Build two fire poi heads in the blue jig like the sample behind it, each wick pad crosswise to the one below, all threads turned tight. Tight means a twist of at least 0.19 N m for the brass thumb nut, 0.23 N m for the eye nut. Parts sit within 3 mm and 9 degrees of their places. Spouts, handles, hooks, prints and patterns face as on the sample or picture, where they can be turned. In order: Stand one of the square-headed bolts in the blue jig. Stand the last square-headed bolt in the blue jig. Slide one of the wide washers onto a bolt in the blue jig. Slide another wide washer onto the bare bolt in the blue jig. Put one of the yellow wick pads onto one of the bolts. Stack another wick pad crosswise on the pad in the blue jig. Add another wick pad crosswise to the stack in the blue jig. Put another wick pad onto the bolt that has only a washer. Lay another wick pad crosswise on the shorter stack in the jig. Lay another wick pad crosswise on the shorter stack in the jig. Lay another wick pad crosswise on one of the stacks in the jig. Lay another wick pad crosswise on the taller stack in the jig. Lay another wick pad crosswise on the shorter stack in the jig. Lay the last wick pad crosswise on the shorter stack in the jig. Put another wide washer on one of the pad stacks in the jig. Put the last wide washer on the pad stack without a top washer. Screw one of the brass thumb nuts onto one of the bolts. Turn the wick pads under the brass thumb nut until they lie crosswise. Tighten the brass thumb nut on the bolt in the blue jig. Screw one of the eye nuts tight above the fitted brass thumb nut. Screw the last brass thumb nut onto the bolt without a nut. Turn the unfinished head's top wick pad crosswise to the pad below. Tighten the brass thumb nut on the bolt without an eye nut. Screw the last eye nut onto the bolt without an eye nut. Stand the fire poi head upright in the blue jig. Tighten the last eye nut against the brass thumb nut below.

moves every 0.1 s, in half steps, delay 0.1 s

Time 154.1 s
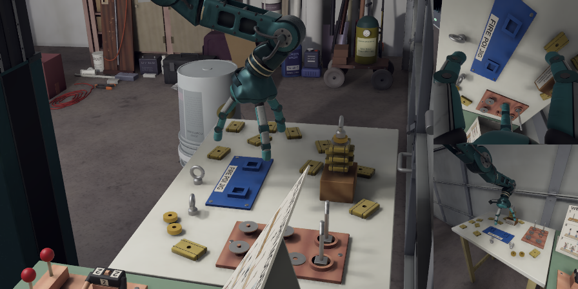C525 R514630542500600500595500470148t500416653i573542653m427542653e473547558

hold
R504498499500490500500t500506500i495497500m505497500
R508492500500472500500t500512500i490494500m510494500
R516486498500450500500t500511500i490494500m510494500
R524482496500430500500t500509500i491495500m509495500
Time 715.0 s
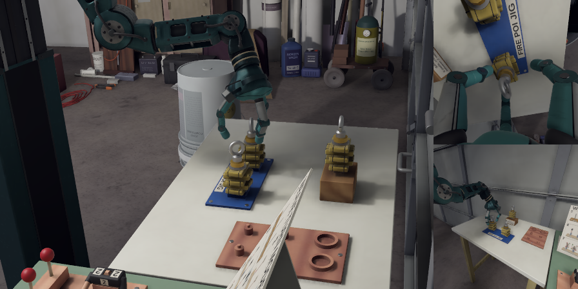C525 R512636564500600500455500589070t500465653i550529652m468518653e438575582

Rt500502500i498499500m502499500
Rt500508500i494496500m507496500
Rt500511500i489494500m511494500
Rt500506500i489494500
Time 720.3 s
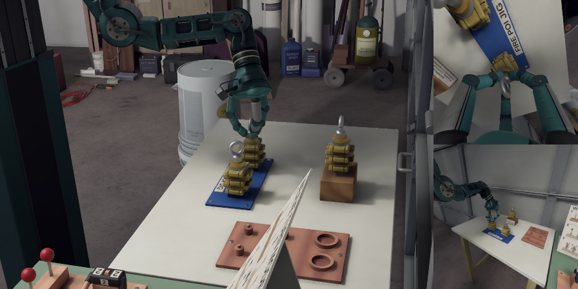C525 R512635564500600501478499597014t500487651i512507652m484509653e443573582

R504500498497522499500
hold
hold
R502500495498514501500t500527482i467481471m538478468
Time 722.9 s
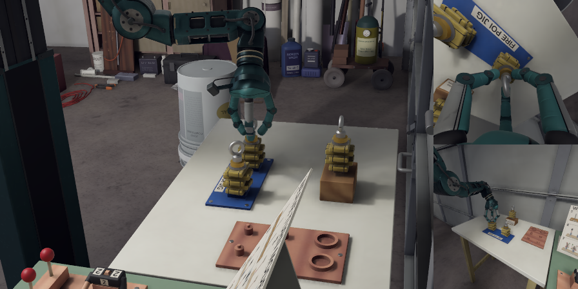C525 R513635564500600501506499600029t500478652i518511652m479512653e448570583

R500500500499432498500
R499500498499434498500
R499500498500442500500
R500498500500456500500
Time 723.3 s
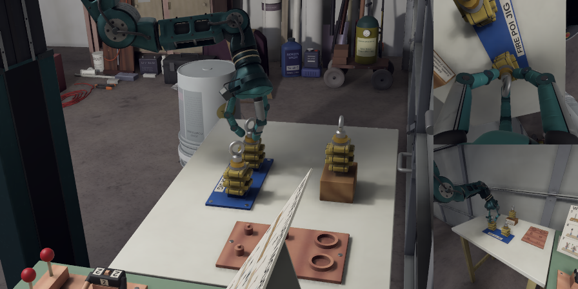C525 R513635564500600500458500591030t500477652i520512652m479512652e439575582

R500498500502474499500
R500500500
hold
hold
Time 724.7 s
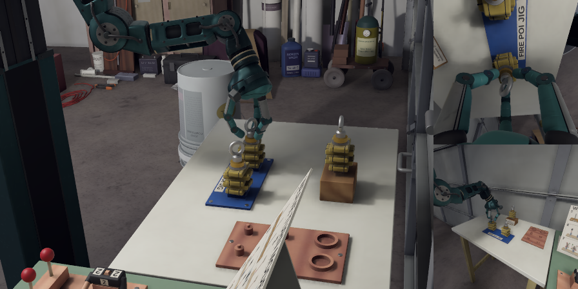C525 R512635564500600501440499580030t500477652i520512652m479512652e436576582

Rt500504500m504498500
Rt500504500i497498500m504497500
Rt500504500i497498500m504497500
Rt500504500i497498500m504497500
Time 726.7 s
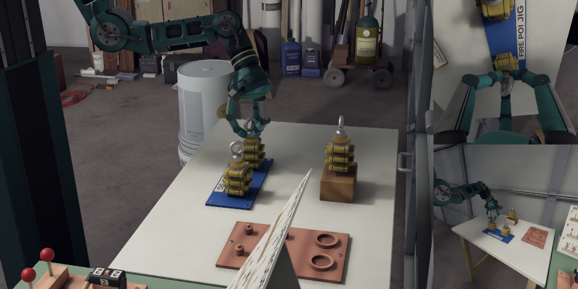C525 R513635564500600500445500583013t500485652i513508651m487507652e437576582

R501500497500530500500t500529481i467480471m535480469
R498498496498534501500m535480469
R499498498498534501500i467481472
R499498498498528501500
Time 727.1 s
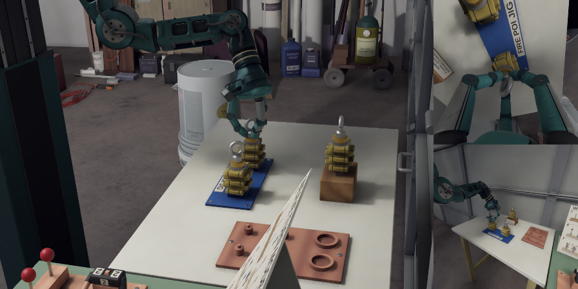C525 R513635564500600501461499592013t500485652i513507651m487508652e439575582

R498498496498524501500
hold
Ri468481472m536479467
hold
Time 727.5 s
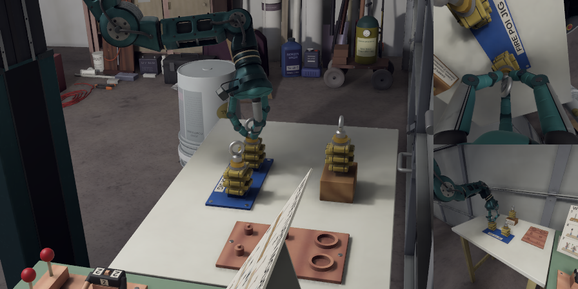C525 R513635564501600501473499596014t500486651i513507651m486508653e442573582

hold
R499498498498508501500i467480472m537478466
R499498498498516501500
R499498498498522501500
R498500496497522504500i470482474m539477465
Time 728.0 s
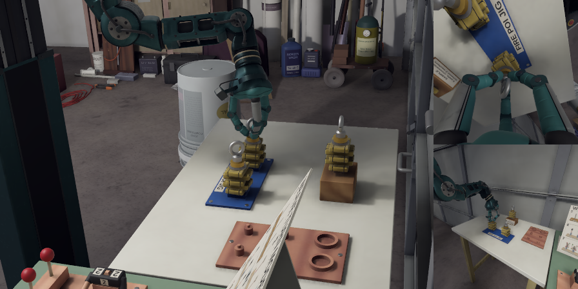C525 R513635564501600501479499598013t500486651i511506650m485509653e442573582

R498500496497520504500
R496500497497518504500
Ri472484476m539476464
Rm539476464
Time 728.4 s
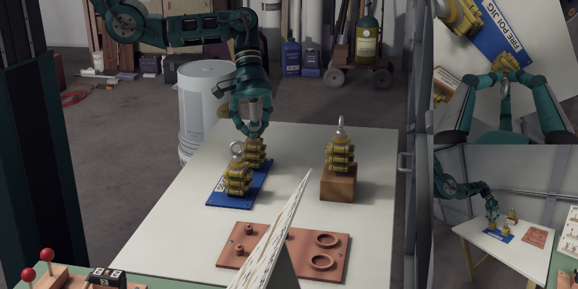C525 R513635564501600501491499600012t500486651i509505650m484509654e445572583

Rm539475463
Rt499529481m539475463
Rt500523487i478488484m532480475
Rt500508496i492495495m512492493
Rt500499500i501500500m499500500
R498500496t500498500
Rt500498500i502501500m499501500
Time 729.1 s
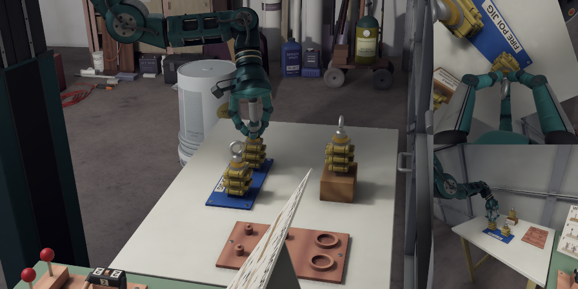C525 R513635564500600500492500600015t500485652i511506650m483510654e445572583

R500500500500502500500t500498500i502501500m498501500
Rt500495500i505503500m495503499
Rt500495500i506504501m496502499
Ri506503501m498501499
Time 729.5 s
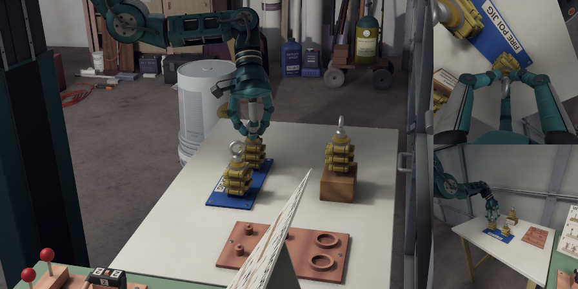C525 R513635564500600500493500600023t500480652i514508651m480512653e446571583

Rt500498501
Ri502501501m501499500
hold
Ri501501501
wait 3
R500500500500496500500t500495500i504502500m496502500
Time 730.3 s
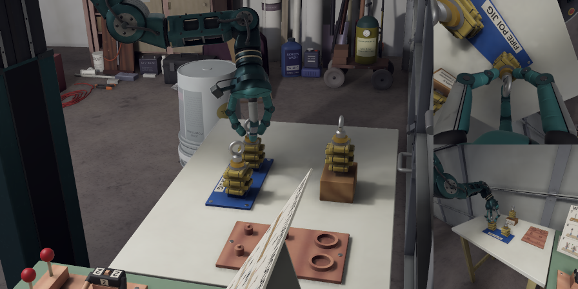C525 R513635564500600500493500600029t500477653i520511653m480512653e446571583

R500500500500490500500
R498500501500480500500
R498502501500472500500
R498504501500468500500
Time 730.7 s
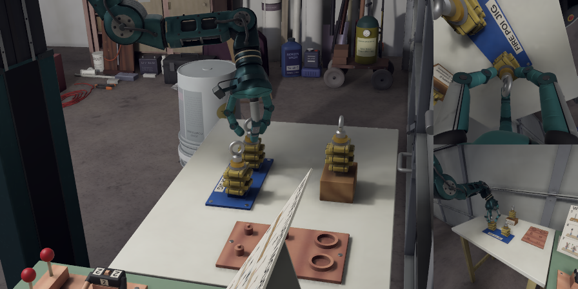C525 R513635564500600500483500598038t500473653i523513653m476514653e444572583

R500508500500466500500
R500510500500468500500
R498510501500472500500
R500508500499484498500
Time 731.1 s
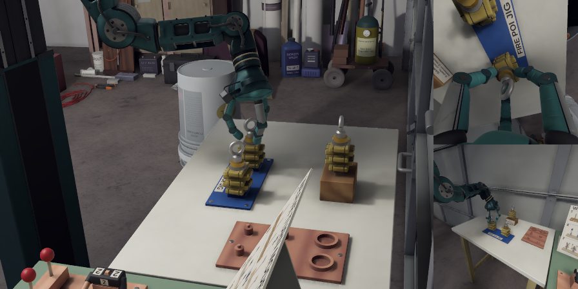C525 R513637564500600500460500592039t500472653i524514653m476514653e440574582

R500506500
hold
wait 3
Rt500504500i497498500m503498500
Rt500506500i495497500m505497500
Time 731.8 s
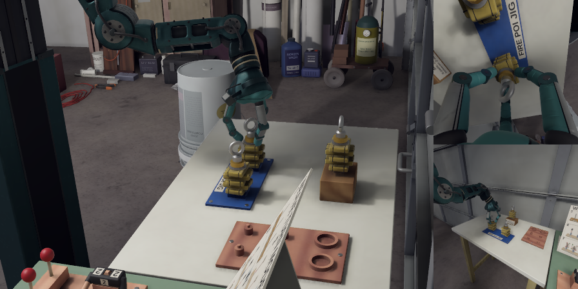C525 R513638564500600500456500590039t500472653i524514653m476514653e439575582

Rt500506500
Rt500506500i495497500m505497500
Rt500506500i495497500m505497500
Rt500501500i499500500m503499500
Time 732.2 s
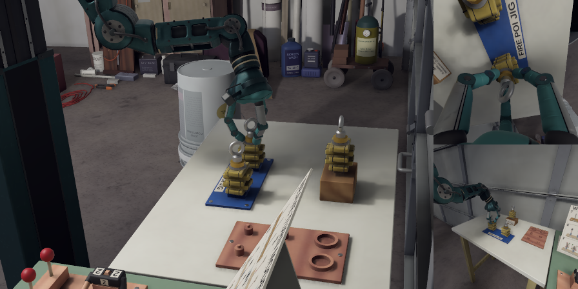C525 R513638564500600500456500590027t500479653i519511653m481511653e439575582

Rt500504498i494496497m506497497
Rt500508496i489494494m511494494
Rt500509496
R500500500
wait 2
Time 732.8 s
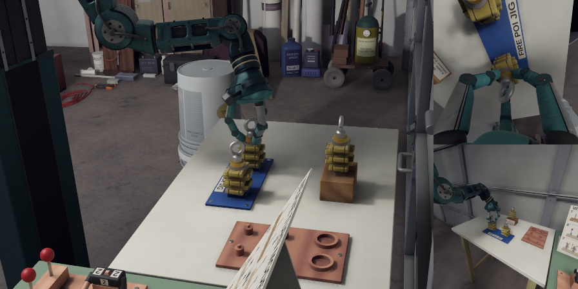C525 R513638564500600500456500590024t500481653i518510652m482510653e439575582

R500500500500510500500t500513494i483490491m517490491
R499500498500520500500t500521488i474485483m526485483
R499500498501530502500t500523487i472484481m528484481
R502500499500536500500t500524486i471483479m530483479
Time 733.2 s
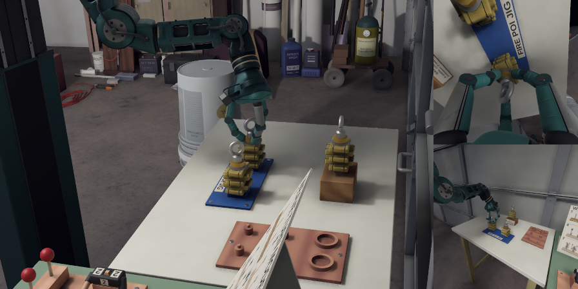C525 R512638564500600500465500594023t500481652i517510652m483510652e440574582

R502500499500536500500t500527484i468481476m533481476
R499498498500528500500t500530481i466480473m534480473
R498498496500516500500t500533480i465480472m535480472
Rt500532480m534480472
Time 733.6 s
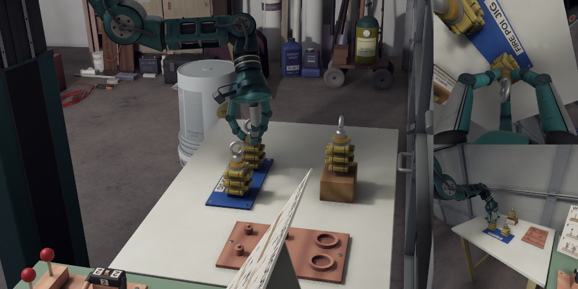C525 R513638564500600500485500599021t500480652i516509651m484509651e444572583

hold
hold
R499500498501508502500
R499500498501514502500
R499500498500518500500
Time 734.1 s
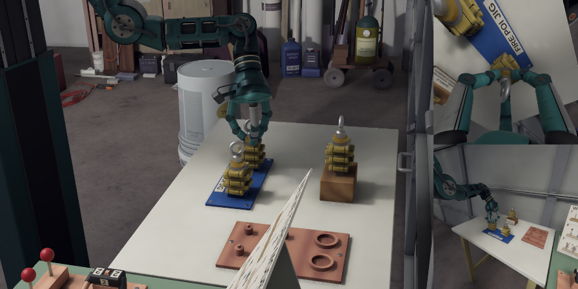C525 R513638564500600501489499599021t500480652i516509651m485509651e445572583

R499498498500516500500
R499498498500510500500t500533479i466479472m533480472
R499500498500506500500i466479472m533480472
Ri466479473m533479473
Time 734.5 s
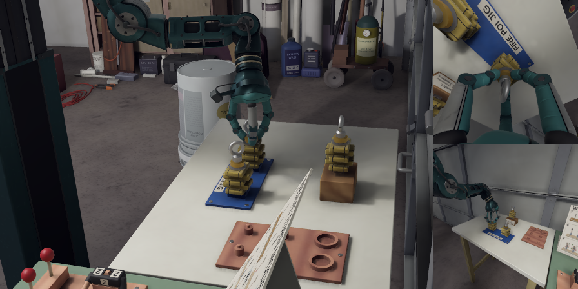C525 R513638564500600500496500600021t500480652i516509651m485509651e446571583

Ri467478473m533479473
Rt500526485i473483481m526483481
Rt500509496i490494495m510494495
Rt500499500i500500501m499500500
Rt500499500i501501500
Rt500499500i501501500m499501500
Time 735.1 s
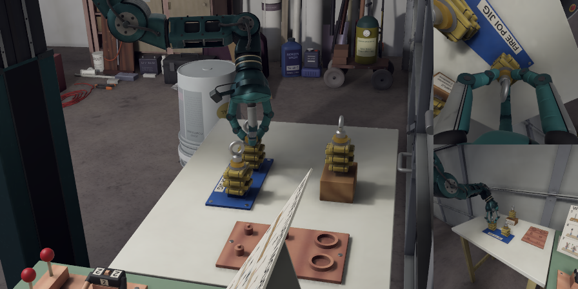C525 R512638564500600500497500600024t500478653i517510652m484509652e446571583

Rt500499499i502501499m499501499
R500500500t500495500i505503500m495503500
Ri506503500m494504500
Rt500497500m495503501
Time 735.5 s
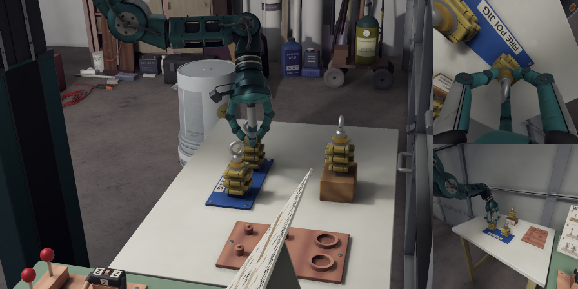C525 R512638564500600500498500600030t500475652i520511652m481511651e447571583

hold
Ri501500501
hold
hold
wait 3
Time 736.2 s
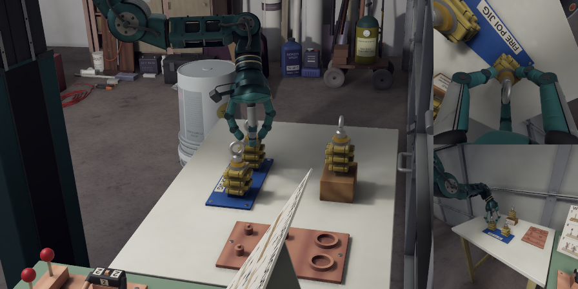C525 R512638564500600500498500600039t500473652i524514653m476514652e447571583

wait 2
R501500502500476500500
R501500502500450500500
R501500502500426500500
R500498500500414500500
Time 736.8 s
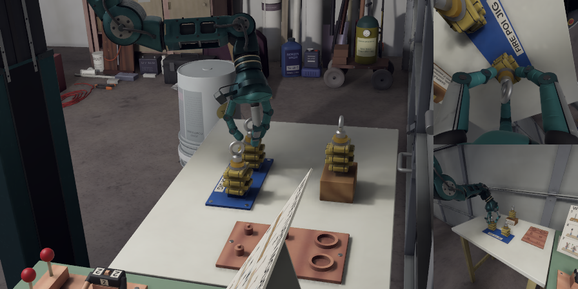C525 R513638564500600501466499594039t500473652i524514653m476514652e441574582

R499498498499420498500
R499500498499436498500
R500500500500464500500
R502500499500488500500
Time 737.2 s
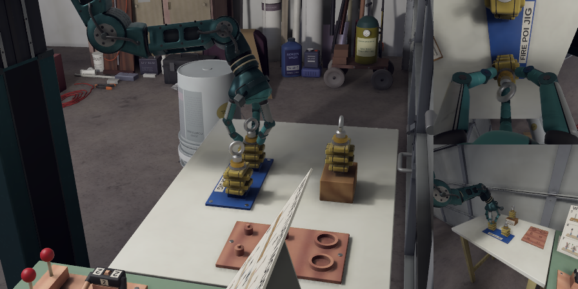C525 R512638564500600500429500570039t500473652i524514653m476514652e435576581

hold
hold
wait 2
R498500501
R496502502
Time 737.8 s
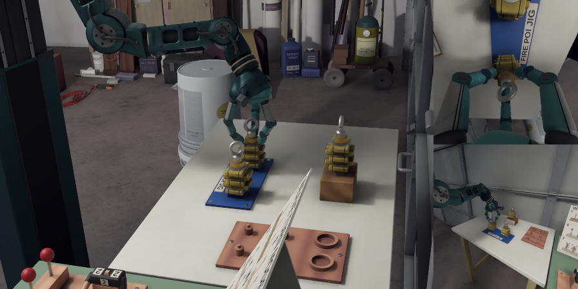C525 R513638564500600500428500569039t500473652i524514653m476514652e434577581

hold
hold
hold
Rt500505500i495497500m504498500
hold
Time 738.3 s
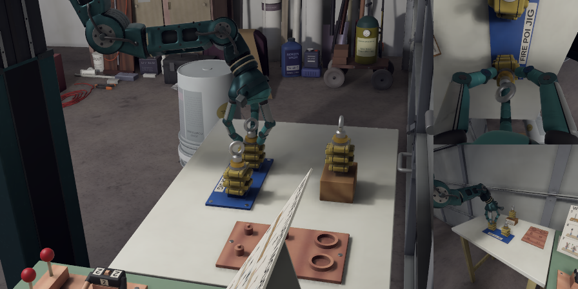C525 R512638564500600500428500569039t500473652i524514653m476514652e434577581

Rt500505500i495497500m504498500
Rt500505500i495497500m504498500
Rt500505500i495497500m504498500
Rt500500499i495497500m502499500
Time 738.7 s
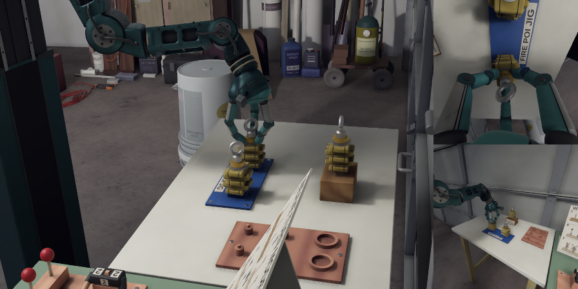C525 R512638564500600500428500569027t500479653i518510653m480511653e434577581

R500500500t500503498i496498497m504498498
Rt500508497i491495495m509495496
Rt500511496i488493493m512493494
Rt500508497i490494495m510494495
hold
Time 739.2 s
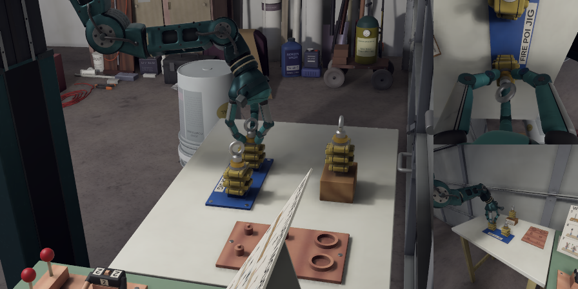C525 R512638564500600500428500569024t500480652i517510653m482511652e434577581

Rm509495496
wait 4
R502498499
hold
hold
hold
R500498500500510500500t500514494i483490491m516490492
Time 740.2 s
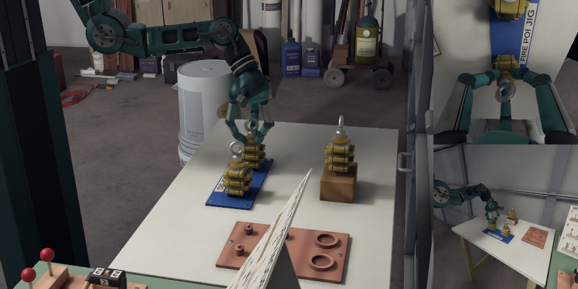C525 R513638564500600500428500569024t500480652i517510653m482511652e434577581

R500498500500520500500t500521489i474485483m525485484
R500498500500530500500t500524486i470482478m529483480
R501498502502538499500t500526484i466480473m532481476
R501498502499536498500t500528483i463478469m535479472
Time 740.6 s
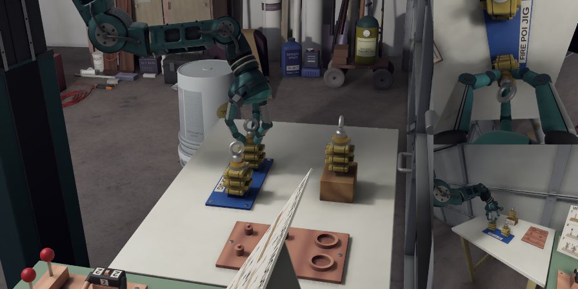C525 R512638564499600500437499578023t500481652i517510653m482510652e436576582

R501498502499528498500t500527484i459476464m535480472
R501498502499516498500t500526484
R501498502501508497500i459476465m534481473
Rt500525485m534481473
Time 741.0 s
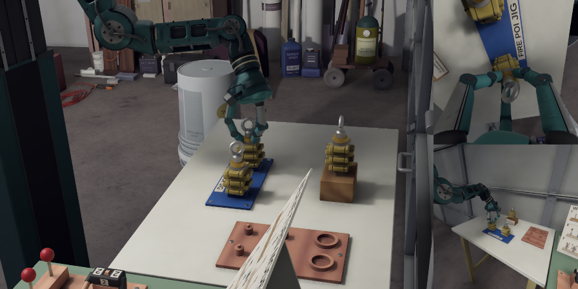C525 R512638564499600500453500588021t500485650i520511654m484509651e439575582

hold
Rt500519489i466481476m527485482
Rt500507497i487493494m510495495
Rt500499500i501500500m499500500
Rt500499500
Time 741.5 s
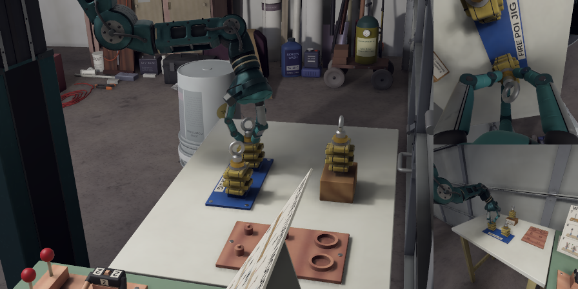C525 R512638564500600500453500588023t500484651i520512654m484509651e438575582

Rt500498500i501501500m499501500
Ri501501500m499501500
Rt500494500i505503499m495503500
Rt500488500i507504498m492505500
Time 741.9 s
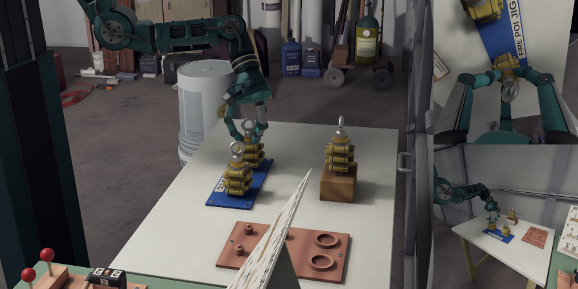C525 R512638564500600500454500589030t500480651i523513654m481511651e438575582

Rt500489501i504502499m493504501
hold
Rt500498501
hold
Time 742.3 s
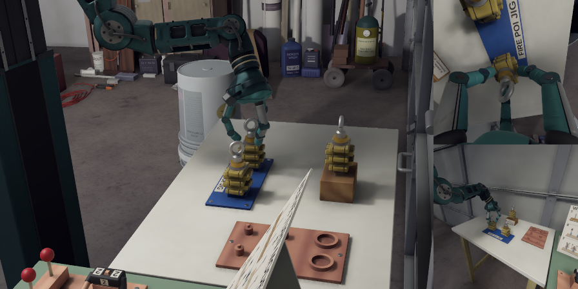C525 R512638564500600500454500589045t500470652i527516653m474515652e438575582

hold
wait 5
R500496500500506500500t500505500i495497499m504498500
R502492499500512500500
R502490499500516500500t500502500i498499499m501500500
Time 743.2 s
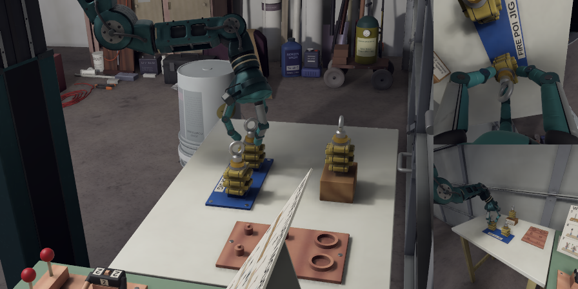C525 R512638564500600500456500590040t500472652i525515653m476514652e438575582

R500490500501518502500t500507497i489494496m510494496
R498492501501516502500t500501500i499499500m501499500
R500494500500510500500t500506498i492496497m508495497
Rt500498502i504502502m496502502
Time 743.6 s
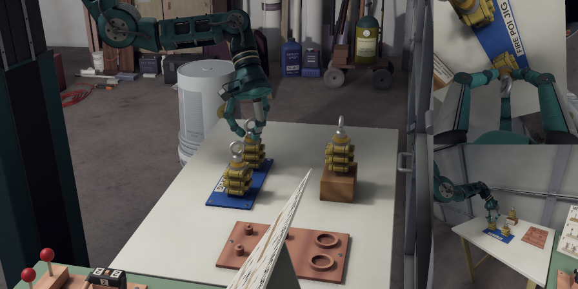C525 R512636564500600501467499594029t500476651i519511651m481511651e441574582

R500498500500502500500
hold
hold
Rt500503500i498499500m502499500
Rt500506500i496498500m504498500
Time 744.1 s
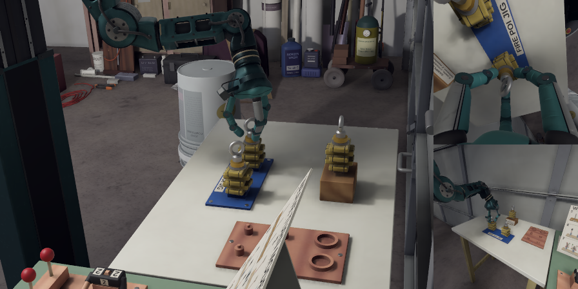C525 R513635564500600500468500595034t500475653i522513652m478513652e441574583

hold
Rt500505500i496498500m504498500
Rt500505500i496498500m504498500
Rt500505500i496498500m504498500
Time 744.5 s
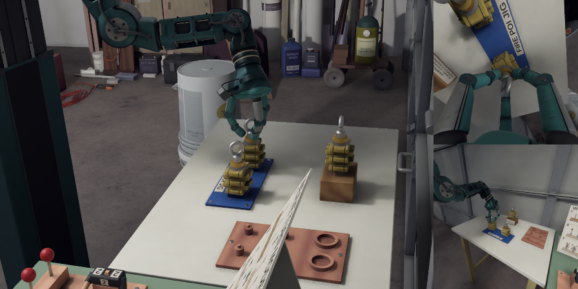C525 R513635564500600500468500595024t500481653i518511652m482510652e441574583

Rt500501500i496498500m504498500
Ri496498500m504498500
Rt500502499i499500499m501499499
Rt500507497i495497497m505497497
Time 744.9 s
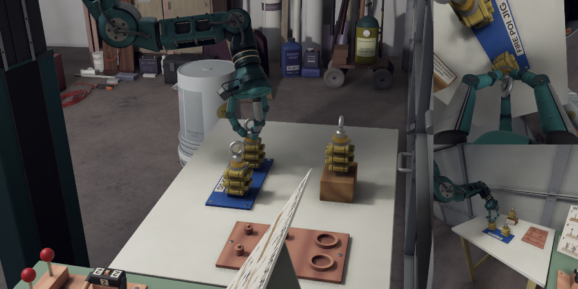C525 R513635564500600500468500595017t500483653i515509653m485509653e441574582

Rt500512495i490494494m510494494
Rt500513494i486492492m513492492
Rm513492493
Rt500511495
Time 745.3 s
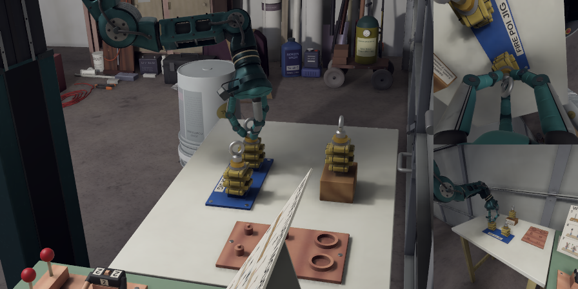C525 R512635564500600501468499595015t500486652i515509652m486508652e441574583

hold
hold
R501500497500508500500t500518490i478487485m521488486
R500500496500518500500t500526484i468481475m531482476
R501500497498526501500t500526483i468481474m531482475
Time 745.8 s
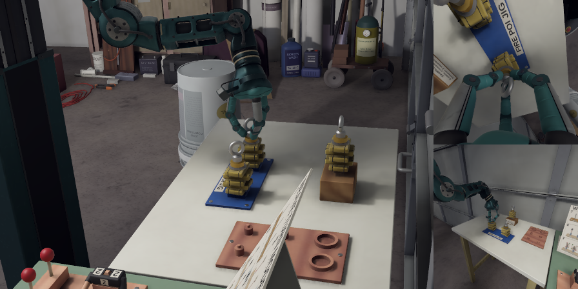C525 R513636564500600501472499596015t500486652i515509652m486508652e441574582

R501500497498532501500t500526483m532481474
R501502497498530501500i469482475
R501502497499524498500
R501502497497514499500
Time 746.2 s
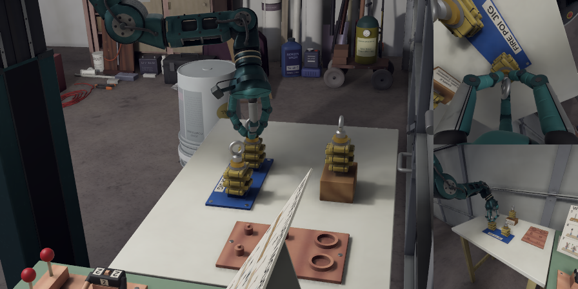C525 R512635564500600501492499600014t500487651i512507652m483510653e445572582

R503502496498508501500
R504502498498504501500
hold
Rt500525484i471483476
Rt500515490i480488484m526485482
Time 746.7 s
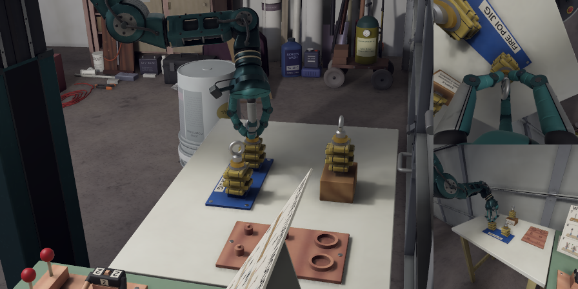C525 R512635564500600501495499600014t500487651i512507651m483510653e446571582

Rt500497498i499499496m507496494
Rt500484501i513508501m492505499
Rt500482502i516509502m489506500
Rt500484502i515509503m487507502
Rt500494501i507504501m494504501
